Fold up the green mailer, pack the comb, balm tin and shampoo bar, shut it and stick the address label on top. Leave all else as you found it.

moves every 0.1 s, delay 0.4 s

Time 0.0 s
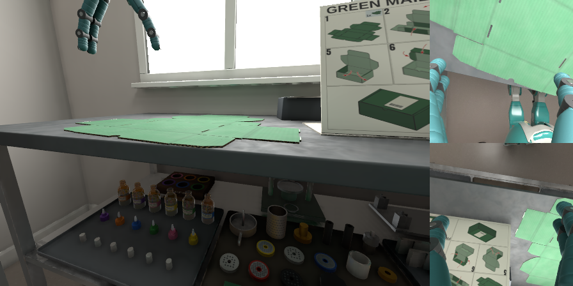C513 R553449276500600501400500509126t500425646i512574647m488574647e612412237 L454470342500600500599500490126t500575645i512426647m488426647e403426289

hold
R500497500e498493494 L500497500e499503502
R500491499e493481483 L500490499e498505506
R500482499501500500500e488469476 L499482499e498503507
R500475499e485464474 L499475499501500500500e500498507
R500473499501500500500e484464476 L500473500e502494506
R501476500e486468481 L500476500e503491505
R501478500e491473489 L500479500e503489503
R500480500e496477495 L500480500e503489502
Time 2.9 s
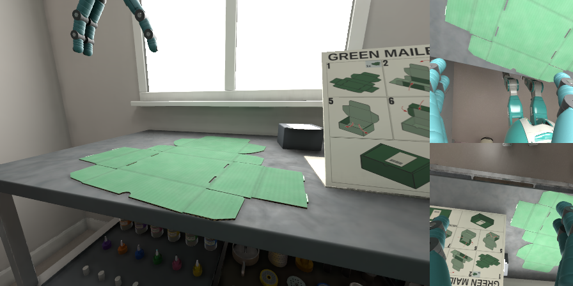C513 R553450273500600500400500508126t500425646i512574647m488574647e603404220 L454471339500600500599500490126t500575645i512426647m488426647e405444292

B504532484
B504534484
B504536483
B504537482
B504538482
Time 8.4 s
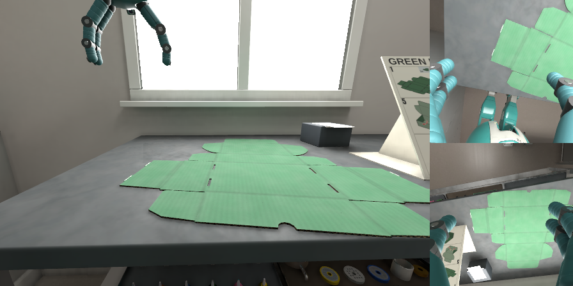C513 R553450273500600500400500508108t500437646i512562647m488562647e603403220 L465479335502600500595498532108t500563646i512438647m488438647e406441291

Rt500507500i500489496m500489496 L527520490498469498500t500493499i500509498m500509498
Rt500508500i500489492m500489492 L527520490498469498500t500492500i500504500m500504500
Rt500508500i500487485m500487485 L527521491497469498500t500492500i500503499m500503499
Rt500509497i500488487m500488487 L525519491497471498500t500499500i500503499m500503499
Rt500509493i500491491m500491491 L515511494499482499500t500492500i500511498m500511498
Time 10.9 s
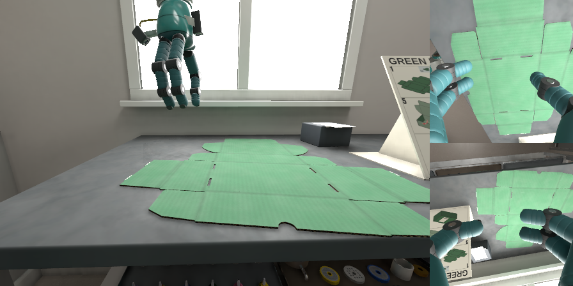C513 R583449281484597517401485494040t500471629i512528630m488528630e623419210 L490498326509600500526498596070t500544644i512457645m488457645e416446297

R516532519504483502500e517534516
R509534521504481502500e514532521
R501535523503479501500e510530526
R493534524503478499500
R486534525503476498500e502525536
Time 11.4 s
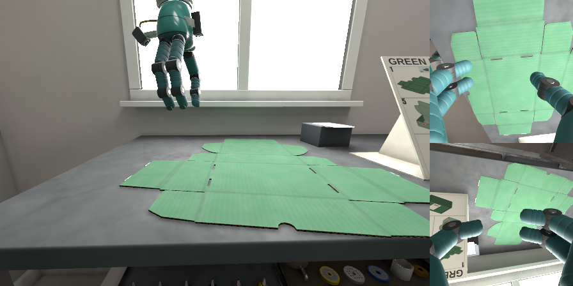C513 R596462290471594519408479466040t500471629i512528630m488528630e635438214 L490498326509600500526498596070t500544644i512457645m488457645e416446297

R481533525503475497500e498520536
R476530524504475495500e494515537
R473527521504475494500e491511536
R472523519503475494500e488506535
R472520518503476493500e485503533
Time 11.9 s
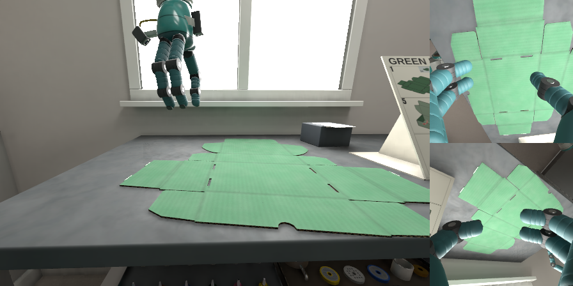C513 R591480303465593510432483428040t500471629i512528630m488528630e637452232 L490498326509600500526498596070t500544644i512457645m488457645e416446297

R473517516504477492500e486501531
R475515513503479492500e485497528
R477511511503481492500e485494524
R480509509503483493500e485494522
R484507507502485494500e488493517
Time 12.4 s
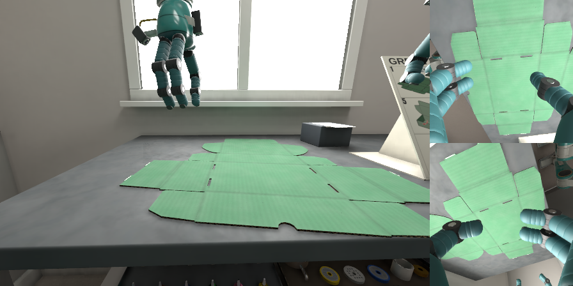C513 R576493314475597502471495404040t500471629i512528630m488528630e631456251 L490498326509600500526498597070t500544644i512457645m488457645e416446297

R488505506502487494500e488493515
R490504504502490495500e491496511
R493503503501494497500e493498508
R496501502500496498500e496498505
hold
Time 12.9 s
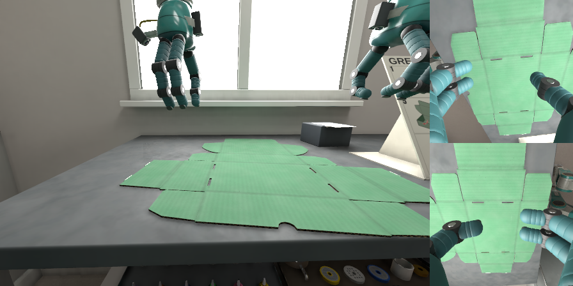C513 R567497318488599501502501400040t500471629i512528630m488528630e623452262 L490498326509600500526498597070t500544644i512457645m488457645e416446297

hold
hold
hold
R498510511501488500500 L518514501499497498500
R496519522502475500500 L536528503499495497500e525511511
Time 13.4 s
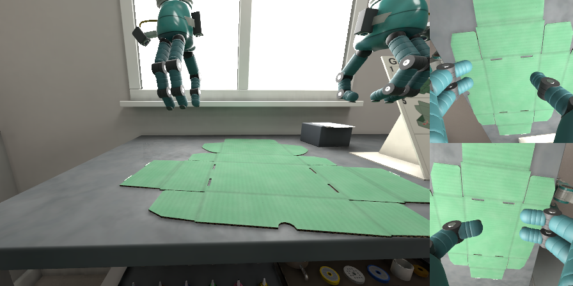C513 R565498319491600500509501400040t500471629i512528630m488528630e621452265 L490498326509600500526498596070t500544644i512457645m488457645e416446297

R496524527503470500500 L543535504499495496500
R497522526503469500500 L543533503499495496500
R496521524503469500500 L543534501499495496500
R496522523503470499500 L542534502499495496500
R497523523504470499500 L540535503499495496500
R497522523503469500500 L536537503499495496500
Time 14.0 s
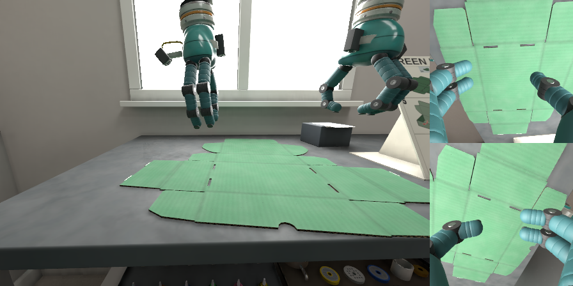C513 R563506328491600500543504410040t500471629i512528630m488528630e615457271 L505510327513599498520499598070t500544644i512457645m488457645e428453302

R498522523503469500500 L523534501500497497500
R498522522504470500500 L509529500
R498521521503470500500 L501517500
R499520520503472499500
R501514513502482499500
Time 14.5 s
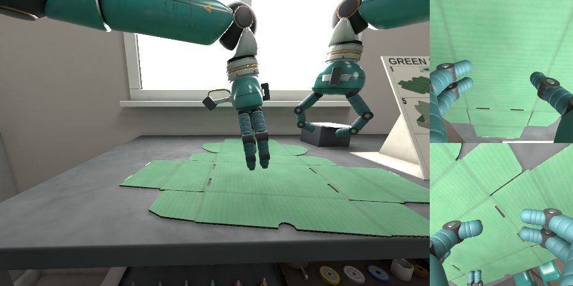C513 R561518341491600500586508449040t500471629i512528630m488528630e607465279 L526529328520598497511501599070t500544644i512457645m488457645e444465305

R501505505
L499509500i500500503
hold
hold
hold
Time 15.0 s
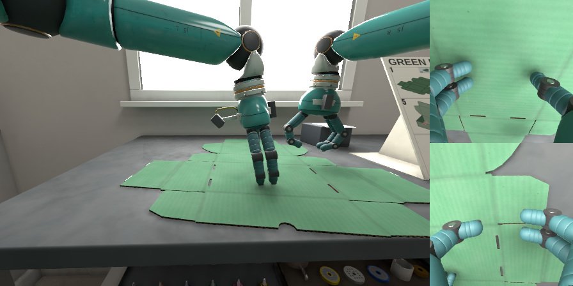C513 R560527350492600500599508491040t500471629i512528630m488528630e600470284 L527533328520598497511501599070t500544644i512457644m488457645e445467305

R500500502 Li500499503
hold
Li500499503
Lt500499500i500499503
hold
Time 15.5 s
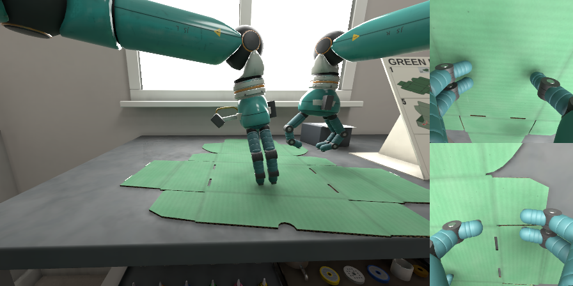C513 R560527351492600501599508491040t500471629i512528630m488528630e600470284 L527533328520598496511502599070t500544644i512457644m488457645e445467305

hold
R501500501 L493509501i500498503
L486509502
L480509503
R499500501 L479510502t500501500
L479510502
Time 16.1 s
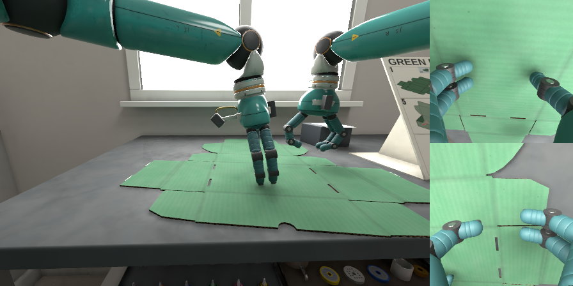C513 R560527351492600501599508491040t500471629i512528630m488528630e600470284 L527532328521598496511502599069t500544644i512458645m488457645e445467305

L478510503
L479510503i500501501
L480510502i500502501
L486512501i500503501
L492513501
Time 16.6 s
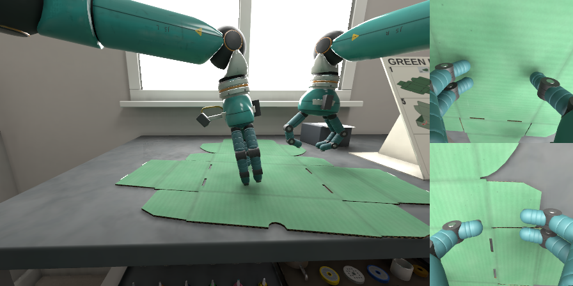C513 R560527351492600501599508491040t500471629i512528630m488528630e600469284 L518532329521598496510502599071t500544644i512455646m488457645e437466305

L494514501i500504501
hold
Li500505502
hold
R501503500 L495513502t500499500i500506502
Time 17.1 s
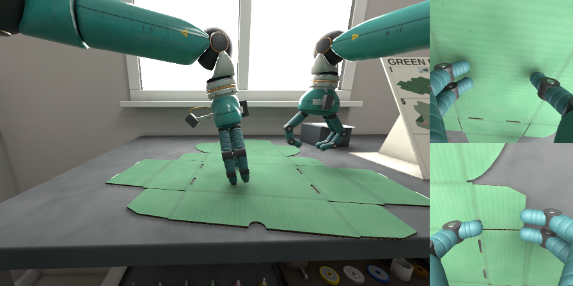C513 R560527351492600501599508491040t500471629i512528630m488528630e600469284 L515533329521598496510502599072t500544644i512454645m488457645e433466305

R510512496500501500500 L497513501
R518522493500503500500 L498513501i500507502
R514525495
R504521499 L498513501i500508502
R500512501
R499506501 Li500509502
hold
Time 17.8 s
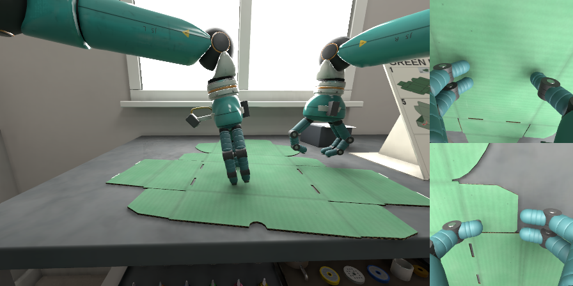C513 R565533349492600501599508488040t500471629i512528630m488528630e605473281 L515533329521598496510502599072t500544644i512454645m488457645e434466305

Li500509502
Ri500501502m500501502 Li500510502
R498506501500500502500
R496507501500500503500
R493507502i500501502 Li500511502
R489507502499500502500m500501502
R488507502i500501503m500501503
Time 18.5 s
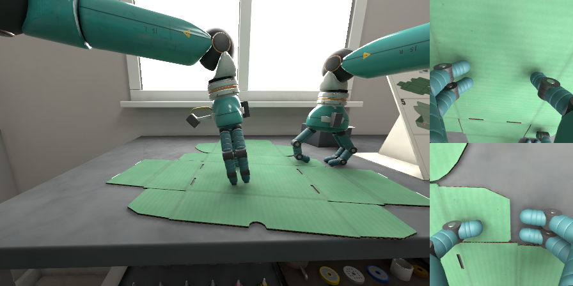C513 R565536349492600502599508488040t500471629i512528629m488528629e605474281 L515533329520598496511502599072t500544644i512455645m488457645e434467305

R489507502
R491506502m500500503 Lt500498500i500511502
R492504501i500499502 Li500511502
R493500501500499505500 Li500511502
R494495501501499509500i500496501m500496501 Li500512502
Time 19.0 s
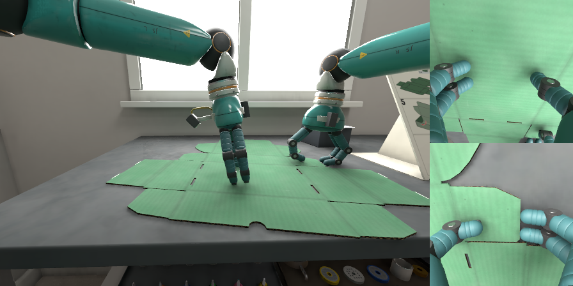C513 R562536349490599502599510487041t500471629i512529630m488529630e603474282 L515533329520598495511502599071t500545644i512456645m488457645e434467305

R495491501501500513500i500495500m500494500 Lt500498501
R495488501502500516500i500493498m500493498
R494487502502500517500i500492497m500491497 Lt500499501i500513502
R492487502502500517500i500491496m500490496
R490487502503499519500i500490496m500489496e511504491 Li500514502
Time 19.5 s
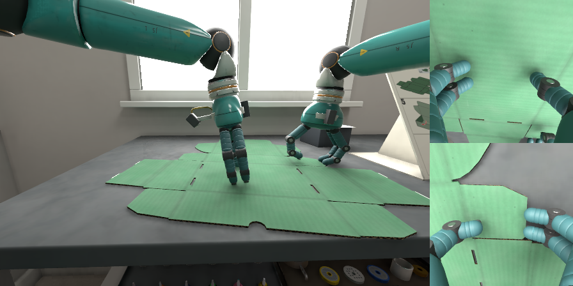C513 R560533349483598503598517488046t500471629i512533634m488533634e606474280 L515533329520598495511503599071t500544644i512455645m488457645e434466305

R488488501502499520500i500490496
R487489502502500516500i500497499m500488497
R484492502501500510500i500503501m500487498
R481494502 Lt500499499i500513501
R481496503500500503500m500495500 Li500513501
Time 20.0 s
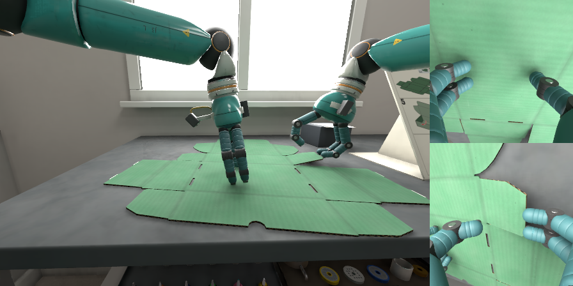C513 R559526350454589506588546490042t500471629i512526630m488533631e612476275 L514533329520598496511502599070t500544645i512456646m488457645e434466305

R483491504m500504501 Lt500499499
R481490504i500501500m500506502
R478493505m500506502
R478499505 Li500512501
R479505505499500498500
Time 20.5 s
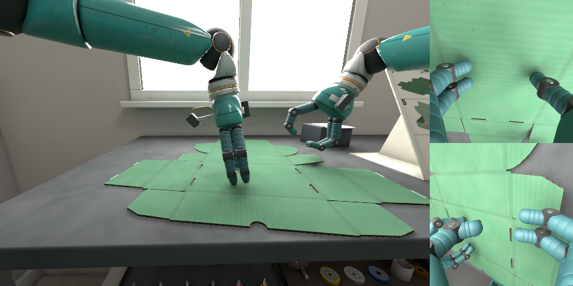C513 R552520350443582507581557491037t500471629i512527631m488521629e611477276 L515533329520598495511503599069t500543644i512457645m488457645e434466305

R480509505499500496500 Lt500501500
R483513504499500495500
R486515503499500494500
R489517503499500493500
R490519503499500493500 Li500511501
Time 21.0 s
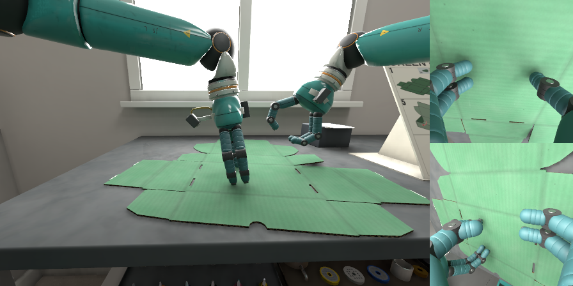C513 R540519352445583506582556490040t500471629i512528631m488528631e604476281 L515533329520598495511503599069t500543644i512457645m488457645e434466305

R492519503499500494500
R494516502500501495500 Lt500501501
R496513502
R498509502500500499500
R501501501499500498500
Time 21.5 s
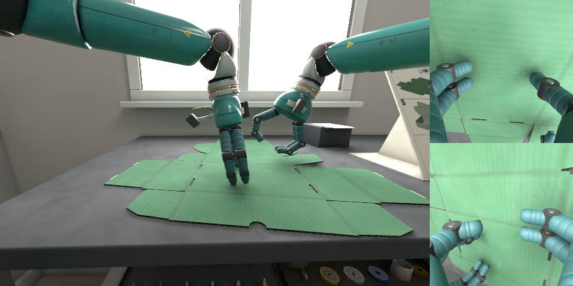C513 R533527352455589505588545490040t500471629i512528631m488528631e597478285 L515533329520598495511503599069t500544644i512457645m488457645e434466305

R504491501499500496500 Lt500502500i500511501
R509486500499500492500
R512488500498500488500
R515490500498500486500
R517493499497500487500
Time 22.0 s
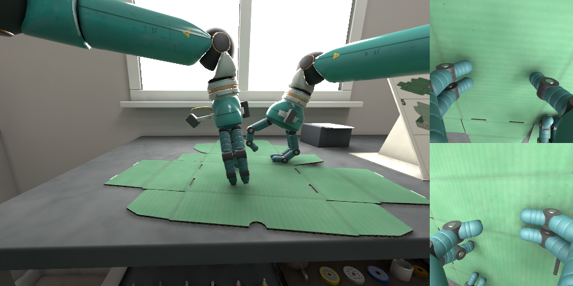C513 R532531353460591505591540489040t500471629i512528631m488528631e595477286 L515533329520598496511502599069t500543644i512457645m488457645e434466305

R519497499498500490500 Li500510502
R520497499499500492500
R519482497499500494500
R515466493499500496500
R512471479499500498500
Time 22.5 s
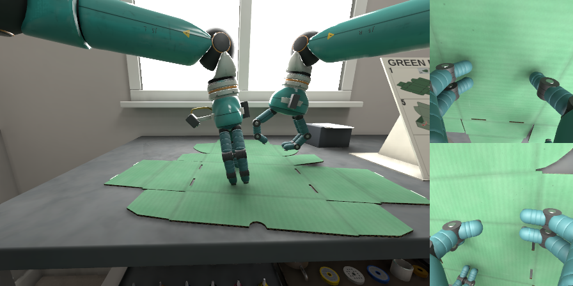C513 R540525352481598502597520488040t500471629i512528631m488528631e593469287 L515533329520598496511502599069t500543644i512457645m488457645e434466305

R511485463499500498500
R510496455 Lt500502500
R508501453e533493476
R507504452
R507504452 Lt500502500
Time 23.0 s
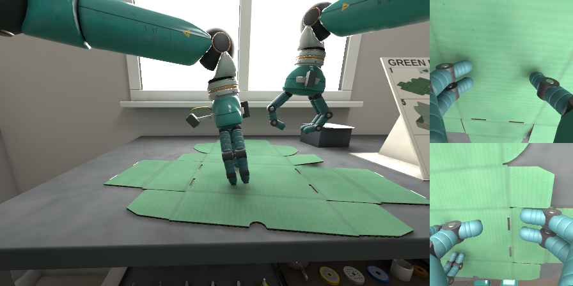C513 R549514344489599502599511488040t500471629i512528631m488528631e603462282 L515533329520598495511502599070t500544644i512457645m488457645e434466305

R507503452498499500500
R507504452
R507508453499500500500
R509514457
R510528472499500500500
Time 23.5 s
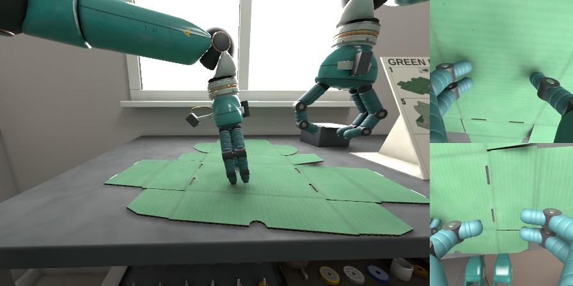C513 R554513317491600502599510488040t500471629i512528631m488528631e620459268 L515533329520598495511503599070t500544644i512457645m488457645e434466305

R510538487e507508490 Lt500501500i500510502
R506528496e503506496
R502510500
hold
Lt500500501
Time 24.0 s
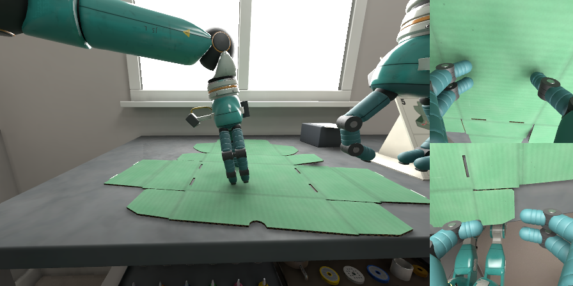C513 R559523296491600502599509488040t500471629i512528631m488528631e629460256 L515533329520598495511503599071t500545644i512457645m488457645e434466305

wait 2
R500502502
R501502503
hold
Lt500500499
hold
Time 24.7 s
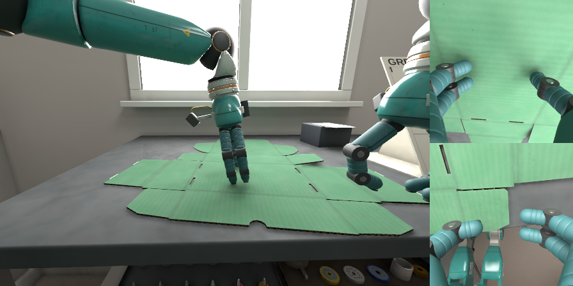C513 R560527295491600501599509488040t500471629i512528631m488528631e629461256 L515532329520598495511502599070t500544645i512457645m488457645e434466305

hold
R498514503500499500500
R497526504
R498527503499499501500
R499520502
